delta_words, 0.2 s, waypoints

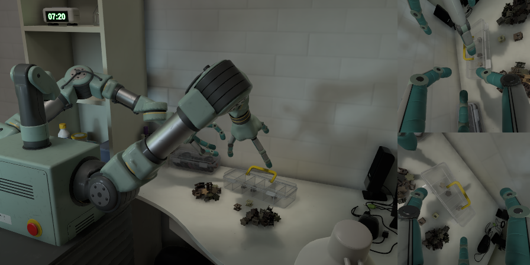R 181 411 1117, 36 82 45, 93 -29 -23, 142, tips 0 -82 147, 71 41 147, -71 41 147. L 59 424 1186, 85 52 8, -18 43 -89, 54, tips 0 35 147, 30 -17 146, -30 -18 146. Camera 587, 0 30 95, 100 0 0

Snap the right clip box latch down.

R down 27 away 1 tipaway 0t500500500i500500500m500500500 L left 1 down 27 tipaway 0 open 1t500500499i500500500m500500500
